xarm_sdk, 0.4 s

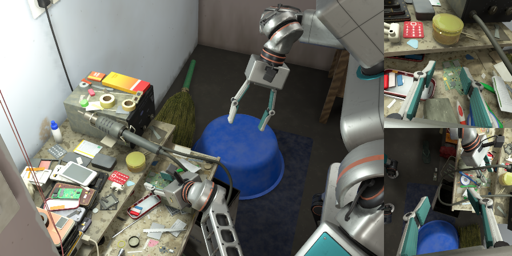R 512 4 268, 16 39 -91, 92 29 28, 80. L 745 134 40, 75 -37 -54, -44 -90 0, 54. Camera 393 802 1036, 24 -66 -71, -94 -34 1
right.set_servo_cartesian([512.5, 4.3, 268.1, 162.9, -17.9, 112.7])
right.set_gripper_position(471)
left.set_servo_cartesian([745.2, 133.7, 40.4, 179.7, -57.3, -26.0])
left.set_gripper_position(319)

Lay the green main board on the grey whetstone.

right.set_servo_cartesian([512.5, 4.7, 268.1, 162.9, -18.0, 112.7])
left.set_servo_cartesian([751.9, 126.9, 39.3, 180.3, -57.0, -20.4])
left.set_gripper_position(301)
